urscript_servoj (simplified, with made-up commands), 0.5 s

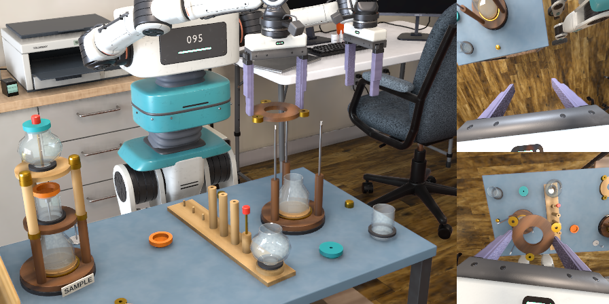R joints 116 -6 -104 39 -61 101 56, 549 0 311, -1 0 -100, -20 -98 0, 109. L joints 111 72 -89 105 -78 108 -58, 400 381 259, 0 1 -100, -100 6 0, 100. Torso joints 391. Base. Camera 1709 -756 779, -81 44 -39, 49 87 -2
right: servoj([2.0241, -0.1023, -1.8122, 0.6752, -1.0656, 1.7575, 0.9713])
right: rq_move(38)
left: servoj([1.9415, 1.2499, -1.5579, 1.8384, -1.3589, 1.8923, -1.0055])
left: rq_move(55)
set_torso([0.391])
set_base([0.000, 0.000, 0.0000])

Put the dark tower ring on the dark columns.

right: servoj([1.9862, -0.2688, -1.8123, 0.5498, -1.0605, 1.7336, 1.1268])
right: rq_move(54)
left: servoj([1.9417, 1.2503, -1.5576, 1.8390, -1.3581, 1.8919, -1.0050])
set_base([0.000, 0.000, 0.0002])
